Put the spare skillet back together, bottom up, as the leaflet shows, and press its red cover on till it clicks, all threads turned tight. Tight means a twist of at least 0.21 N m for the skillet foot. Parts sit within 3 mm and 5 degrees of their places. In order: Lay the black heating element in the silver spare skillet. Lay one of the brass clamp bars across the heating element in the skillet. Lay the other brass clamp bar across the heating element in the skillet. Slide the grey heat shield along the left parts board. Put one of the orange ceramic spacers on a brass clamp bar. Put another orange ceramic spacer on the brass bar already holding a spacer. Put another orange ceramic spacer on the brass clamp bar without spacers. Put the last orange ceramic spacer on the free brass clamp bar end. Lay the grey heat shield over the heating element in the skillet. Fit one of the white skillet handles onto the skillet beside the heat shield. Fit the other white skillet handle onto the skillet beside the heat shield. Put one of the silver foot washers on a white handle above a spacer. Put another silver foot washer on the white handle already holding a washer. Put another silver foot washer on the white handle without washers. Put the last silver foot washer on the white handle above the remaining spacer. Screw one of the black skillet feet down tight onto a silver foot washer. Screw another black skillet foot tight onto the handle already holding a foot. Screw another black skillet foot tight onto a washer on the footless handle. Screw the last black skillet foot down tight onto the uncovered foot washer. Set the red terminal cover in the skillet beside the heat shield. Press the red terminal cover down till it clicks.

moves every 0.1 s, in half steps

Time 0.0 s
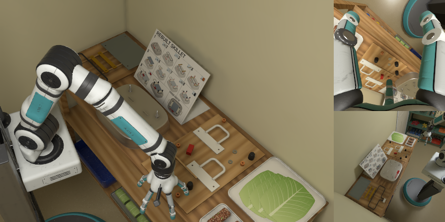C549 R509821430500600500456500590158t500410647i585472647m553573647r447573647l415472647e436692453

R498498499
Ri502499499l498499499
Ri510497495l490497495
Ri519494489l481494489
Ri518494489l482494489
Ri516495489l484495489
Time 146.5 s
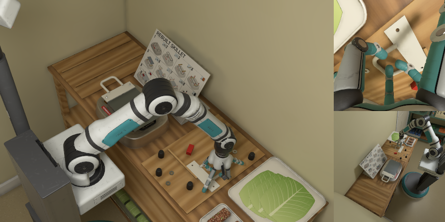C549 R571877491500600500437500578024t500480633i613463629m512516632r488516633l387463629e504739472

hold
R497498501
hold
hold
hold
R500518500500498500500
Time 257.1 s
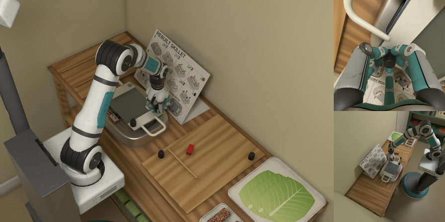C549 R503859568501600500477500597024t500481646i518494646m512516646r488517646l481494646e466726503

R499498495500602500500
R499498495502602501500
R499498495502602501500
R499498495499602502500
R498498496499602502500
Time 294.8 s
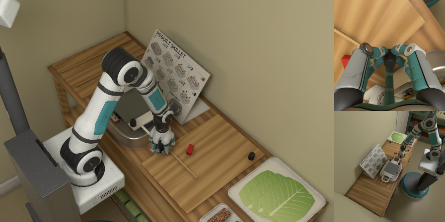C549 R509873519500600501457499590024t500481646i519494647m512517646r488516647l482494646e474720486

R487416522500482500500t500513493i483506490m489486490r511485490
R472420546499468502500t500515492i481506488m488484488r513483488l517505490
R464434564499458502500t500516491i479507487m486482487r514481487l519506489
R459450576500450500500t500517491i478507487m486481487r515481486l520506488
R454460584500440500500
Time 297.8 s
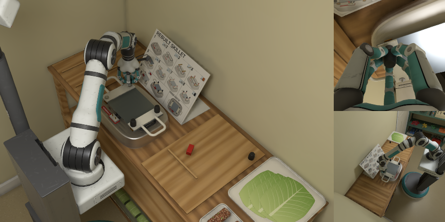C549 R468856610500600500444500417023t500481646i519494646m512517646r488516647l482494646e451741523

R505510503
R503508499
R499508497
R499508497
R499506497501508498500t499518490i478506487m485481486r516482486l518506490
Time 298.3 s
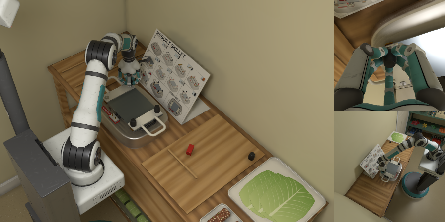C549 R468859611500600500443500418023t500481646i519494646m512517646r488516647l482494646e452743525

R500502496501542498500
R501498498502580501500
R502498497502598501500
R502498497500600500500
R500498496500600500500
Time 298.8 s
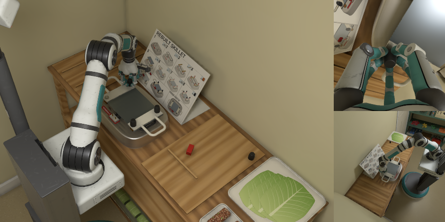C549 R468859611500600500401500483023t500481646i519494646m512517646r489516647l482495646e452743525

R500498496500600500500
R500498496500600500500
R500498496500600500500
R500500496500602500500
R499500497500602500500
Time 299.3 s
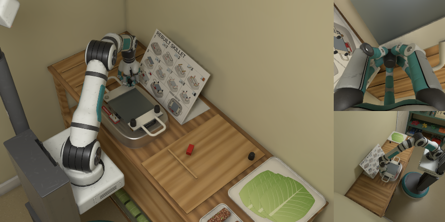C549 R468859610500600500430500572023t500481646i519494646m512517646r489516647l482495646e452743524

R499498497500600500500t499518489i478507486r515481487l517504490
R499498497500600500500
R499500497500600500500
R499500497500600500500
R499500497500600500500
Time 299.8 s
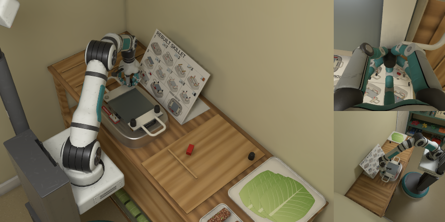C549 R468859610501600500519500598023t500481646i519494646m512517646r488516647l482494646e451743525

R499500497500600500500
R499500497500600500500
R499500497502600501500
R499500497502602501500
R499500497500602500500
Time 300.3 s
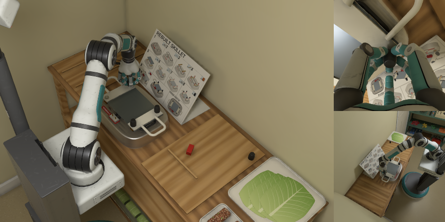C549 R468859610500600500592500540023t500481646i519494646m512517646r488516647l482494646e451743525

R499500497500600500500
R499500497502600501500
R499500497502600501500
R501500498500600500500
R501500498500600500500t499518489i478508487m484482486l517504491
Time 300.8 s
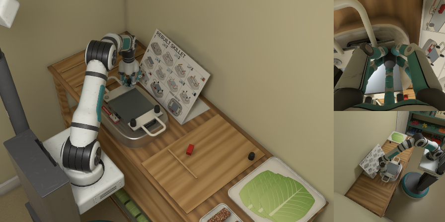C549 R468859610500600500585500448023t500481646i519494646m512517646r488516647l482494646e451743525

R501500498502600501500
R501500498502602501500
R501500498501602498500
R501500498501600498500
R499500497502572501500
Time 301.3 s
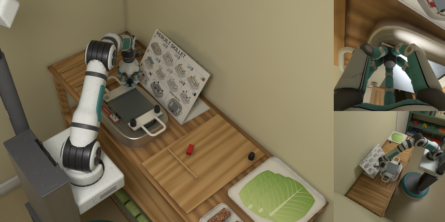C549 R468859611500600500509500400023t500482646i519494646m511517646r488516647l482494646e451743525

R499500497502532501500
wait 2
Rt499513493i484505491m489486491r511487491l512503494
Rt500504498i495501498m497496498r504496498l504501499
Rt500499500i501500500m500501500r500501500l499500500
hold
Rt500499500m500500499r500501500
Ri500500499m500500499r500500499l499500500
Rt500497500i503499500m502502500r498502500l497499500
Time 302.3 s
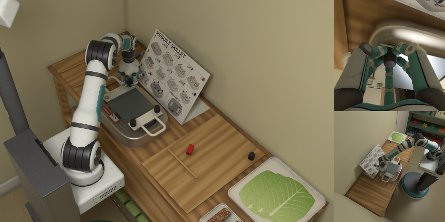C549 R468860611500600500501500400028t500479646i521494647m513519646r486518648l480494647e452743525

Rt500496500i504498500m502503500r498503500l496498500
Rm502503500r498503500
R499496497500500500500i502499500m501501500l498499500
R499496497500490500500r500501499
R501496498500452500500m500499500
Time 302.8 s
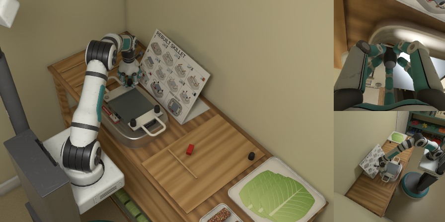C549 R468860611500600500509500400035t500475646i525492647m515521646r485521647l476492647e452743525

R501498498500416500500
R500498496500402500500
R500496496500398500500
R499496497500398500500r500499500
R499498497500398500500t500499500
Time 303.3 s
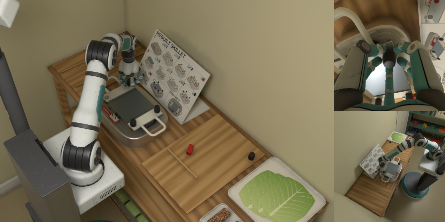C549 R468860611500600500586500449035t500475646i525492647m515521646r485521647l476492647e452743525

R499498497500398500500
R499496497502398501500
R501496498502398501500
R502498497500398500500
R500498496500398500500
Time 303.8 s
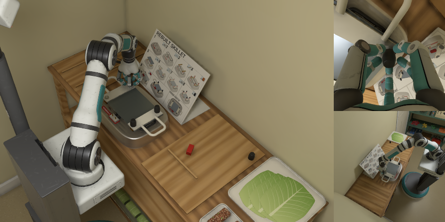C549 R468860611500600500590500544035t500474647i525492647m515521646r485520646l476492647e452743525

R499498497500400500500
R499498497501400498500
R499498497500398500500
R499496497500398500500
R500498496500398500500
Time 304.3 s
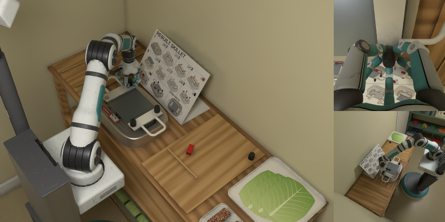C549 R468860611500600500514500599035t500474647i525492647m515521646r485520646l476492647e452743525

R500498496500398500500
R499498497500398500500
R499496497501398498500
R499496497501398498500
R499496497500400500500
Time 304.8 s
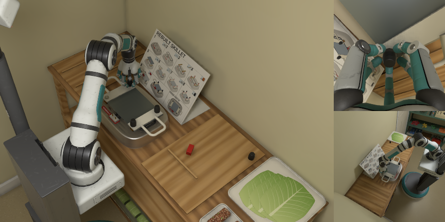C549 R468859611500600500426500567035t500474647i525492647m515521646r485520646l476492647e451743525

R500498496498400499500
R502498497500398500500
R499498497500398500500
R499498497500398500500
R499498497500398500500
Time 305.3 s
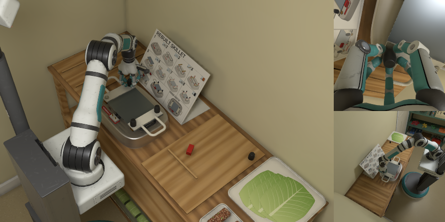C549 R468860611500600500403500476035t500474647i525492647m515521646r485520646l476492647e452743525

R501496498500398500500
R501496498500398500500t500502500i498501500m499499500r501499500l502501500
R500498496500400500500t500505500i495502500m498496500r503496500l505502500
R500498496500410500500
R499496497503446499500t500505500i495501500m497496500r503496500l505501500
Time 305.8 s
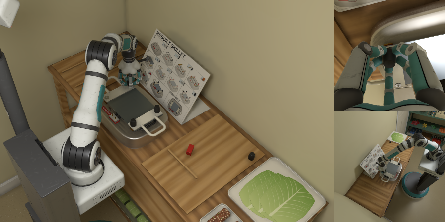C549 R468859611500600500458500409028t500479647i521494647m513518647r486518647l479493647e452743525

R499496497502482501500t500505500i495501500m497496500r501500500l500500499
R500498496500498500500t500501500i498500499m499499499r502499499l502501499
Rt500507496i489503494m493491494r508490494l512505494
Rt500512492i483506489m490485489r513484489l520507489
R499498497500510500500i483506490m490485490r513484489
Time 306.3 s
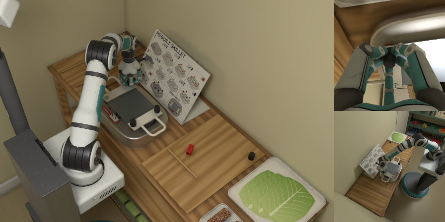C549 R468859611500600500460500408024t500481646i519494646m512516646r487516646l481493646e452743525

R499498497500548500500r512485490
R500496496500586500500t500511494r511485490
R500496496500602500500t500512494i482506489m489485490r512484489l518507489
R499498497500604500500t500515492i479508487m487482488r514481487l522508487
R499496497501604498500t500516491i477508485m485481486r515479485l524509485
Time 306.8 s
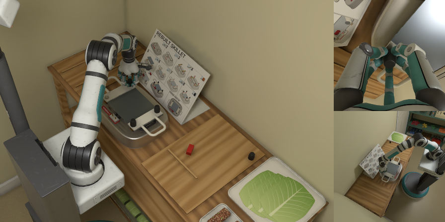C549 R468860611500600500405500469024t500481646i519494646m512516646r488516646l482494646e452743525

R499496497501604498500
R501498498502604501500
R501498498502602501500
R501496498500602500500
R501498498500604500500
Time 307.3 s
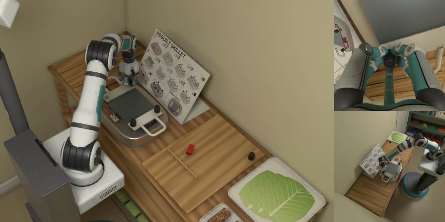C549 R468860610500600500422500562024t500481646i519494646m512516646r488516646l482494646e452743525

R501498498500604500500
R501496498501604498500
R501498498501604498500
R501498498502604501500
R501498498502604501500i477509484m485481485r514479485l523508485
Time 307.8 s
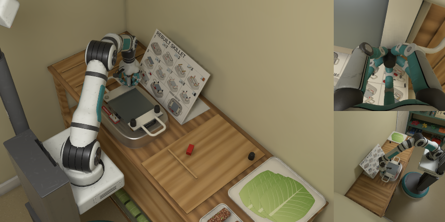C549 R468860610500600500510500599024t500481646i519494646m513516646r488516646l482494646e452743525

R501498498500604500500
R501498498501604498500
R501498498501604498500
R502498497502604501500
R502498497502604501500
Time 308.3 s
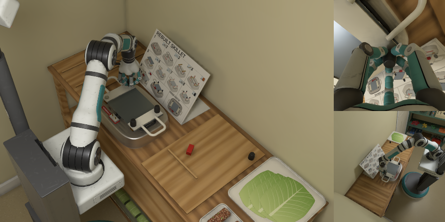C549 R468860610500600500589500545023t500481646i519494646m512516646r487516646l482493646e452743525

R502498497500604500500
R501498498500604500500
R502498497501604498500
R502498497501604498500
R502498497502604501500
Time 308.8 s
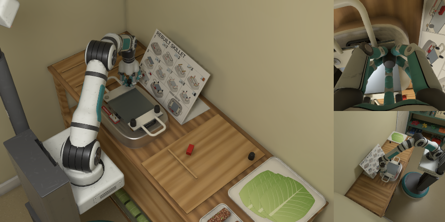C549 R468860611500600500586500450023t500481646i518494646m512516646r487516646l482493646e451743525

R502498497502604501500
R502498497501604498500t500514493i480508488m487484489r513482488l520508488
R502498497501602498500t500506497i491504496m494493496r506492496l509504496
R502498497500602500500t500499500i501500500m501500500r501500500l501500500
R502498497500572500500r500500499l500499500
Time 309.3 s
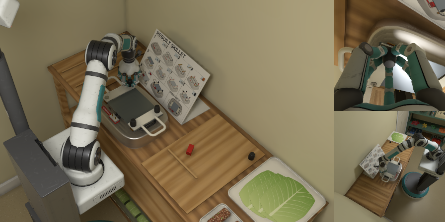C549 R468860611500600500508500400026t500479646i520493647m513517646r487517647l480493647e452743525

R500498496500530500500m500500499r500500499l500500499
Rt500500499i501500499m500501499r500500499l500500499
Rt500498499i502500499m501502499r499501499l499499499
Ri503500500m501503500r498502500l498499500
R499498497t500498500i502500500m501502500l498499499
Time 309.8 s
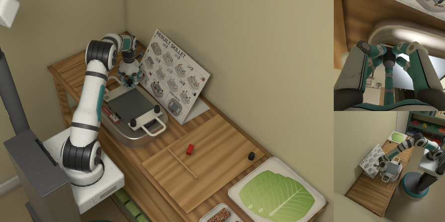C549 R468860610500600500502500400031t500477645i522493646m514519645r485519646l478492646e452743525

R499498497500468500500t500499500m500500501r499501500
R499498497500424500500r500501500l499500500
R499498497500402500500t500499501i501499501m500500501l499500501
R499498497500398500500m500501500
R499496497500396500500m501501500r500501500l499501500
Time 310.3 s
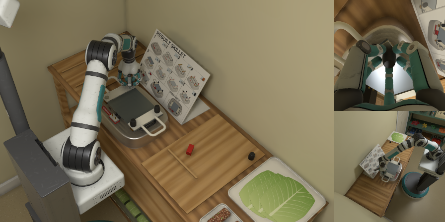C549 R468860610500600500571500430033t500475646i523492647m514519646r485520646l476491647e452743525

R501496498500396500500t500499500i501500500
R501498498500396500500
R499498497500396500500
R499498497500396500500
R499496497500398500500
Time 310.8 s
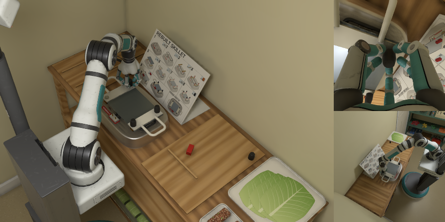C549 R468860611501600500598499522035t500475646i524492647m515520646r485520646l476492646e452743525

R500498496500398500500
R500498496500396500500
R499498497500396500500
R499496497500396500500
R499498497500396500500
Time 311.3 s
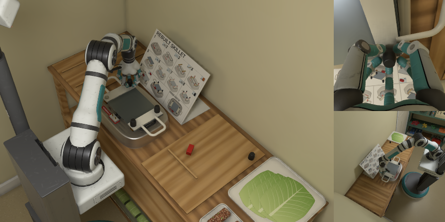C549 R468860611501600500544499590035t500475646i524492647m515520646r485520646l476492646e451743525

R499498497500396500500
R499498497500396500500
R500498496498398499500
R500498496498398499500
R499498497500396500500
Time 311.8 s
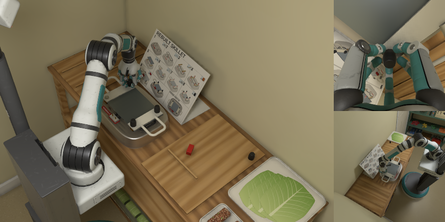C549 R468860610500600500440500580035t500475646i524492647m515520646r485520646l476492646e452743525

R501496498500396500500
R501496498500396500500
R499498497500396500500
R499498497500396500500
R499496497500396500500
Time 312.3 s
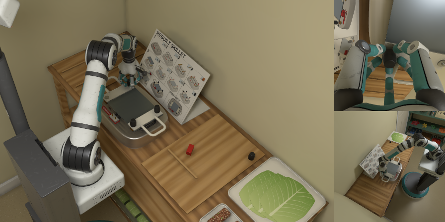C549 R468860611500600500400500493035t500475646i524492647m515520646r485520646l476492646e452743525

R499496497500398500500
R499498497500398500500
R499498497500396500500t500503500i497501500m498498500r502498500l502500500
R499498497500396500500t500504500i495501500m497497500r503497500l504501500
R499496497500412500500t500504500m497497500
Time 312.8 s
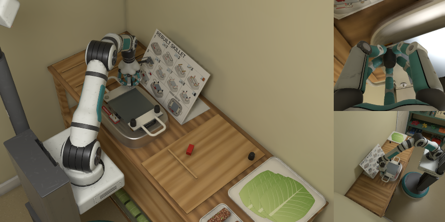C549 R468860611500600500450500413029t500478646i521493647m513518647r487519646l478493646e452743525

R500496496500454500500t500504500i495501500m497496500r503496500l504501500
R500498496502488501500t500504500i499500500m500499500r503496500l504501500
R499498497t500502499i497501499m499497499r502498499l502501499
Rt500508495i487504493m493489493r507490493l511504493
R501500498500516500500t500513493i481506489m489484489r511485489l517506490
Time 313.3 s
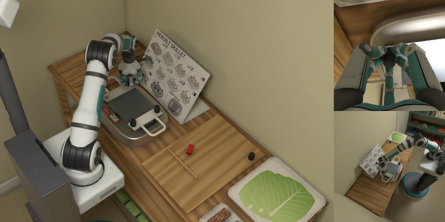C549 R468860611500600500460500409025t500480646i519494647m512517646r488517646l481494646e452743525

R501498498500556500500
R499496497501590498500t500512493i481507489m489484489r511485489l517506490
R499498497501600498500t500513493i480507488m488483488r512483488l519506489
R499498497500600500500t500515492i478508486m486481487r513482487l521506488
R499496497502602501500t500516491i476509484m485480485r514480485l522506486
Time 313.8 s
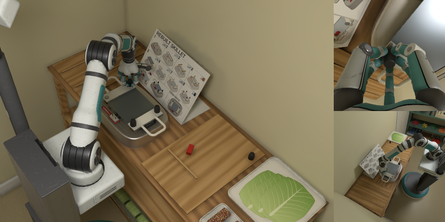C549 R468860611500600500405500470024t500481646i519493646m512516646r489516646l481494645e451743525

R499496497502602501500
R499498497500602500500i477509485
R499498497500602500500
R499496497500602500500
R499498497502602501500
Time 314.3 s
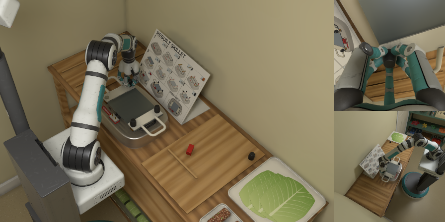C549 R468860610500600500422500563023t500481646i519493646m512516646r489516646l482494645e452743525

R499498497503602499500
R499498497500602500500
R500498500500602500500
R500498500500602500500
R501498498502602501500
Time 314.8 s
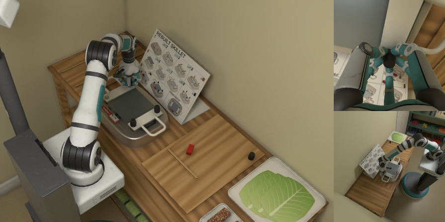C549 R468860610500600499509501600023t500480646i519493646m512516646r488516646l481494645e452744525

R501498498503602499500
R501498498501602498500
R500498500500602500500
R501498498502600501500
R501498498503600499500
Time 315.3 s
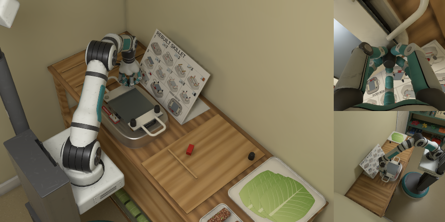C549 R468860610500600500587500549023t500480646i518493646m511516646r488516646l481494645e452743525

R501498498501602498500
R501498498500602500500
R501498498500602500500
R501498498501602498500
R501498498501602498500
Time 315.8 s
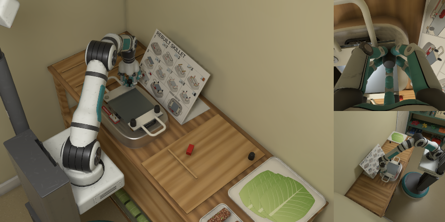C549 R468860611500600500589499455023t500481646i518493646m511516646r488516646l481494645e452743525

R501498498502602501500
R501498498502602501500
R501498498501602498500t500510495i486506492m491488492r509488492l514504493
R501498498501602498500t500502499i497501499m498498499r502498499l503501499
R501498498500586500500t500499500i501500500m501500500r500501500l499500500
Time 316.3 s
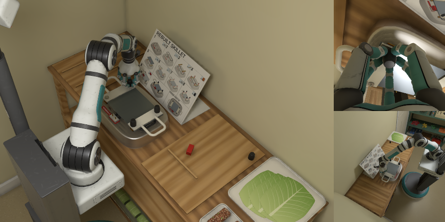C549 R468860611500600500522500402025t500480646i519494646m512517646r488517646l481494646e452743525

R502498497500546500500
Rt500499499i501500499m500500499r500500499l500499499
Rm500501499r499500499l500499499
Rt500498500i502499500m501502500r499501500l499498500
R499498497500484500500t500498500m501502500r499501500l499498500
R499498497500444500500m501501500
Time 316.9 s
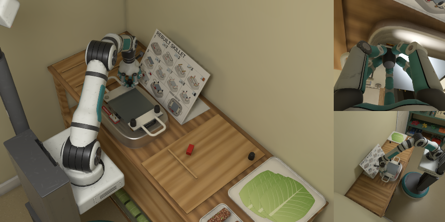C549 R468860611500600500506500400030t500477646i521492646m513519646r486519646l478493646e452743525

R499498497500410500500i501500500
R499498497500400500500
R499498497500398500500i501500500l500501500
R499496497500398500500
R500496496500398500500
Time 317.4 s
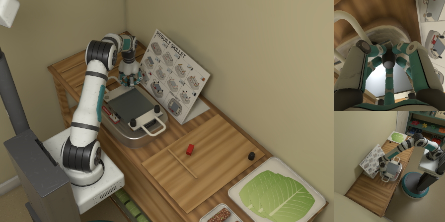C549 R468860611500600500584500445031t500477645i522492646m514519646r486520646l477492646e452743525

R500498496500398500500
R499498497500400500500
R499498497500400500500t500499500i501500500m501501500
R499498497500398500500t500499500l499500500
R499498497500398500500t500499501m501501501l499500501
